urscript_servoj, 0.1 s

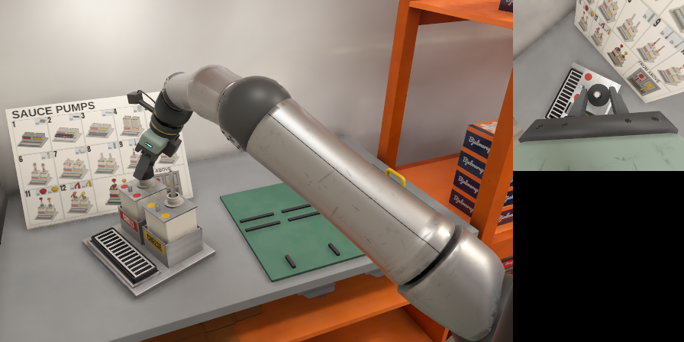R joints -36 59 -41 60 65 57 115, 749 292 973, 30 40 -87, 79 -61 0, 40. Torso joints 519. Camera -176 382 1458, 81 -32 -48, -37 -93 -1
servoj([-0.6363, 1.0261, -0.7232, 1.0403, 1.1267, 0.9983, 2.0096])
rq_move(163)
set_torso([0.519])

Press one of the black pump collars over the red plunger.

servoj([-0.6328, 1.0395, -0.7136, 1.0431, 1.1335, 0.9832, 1.9995])
rq_move(189)
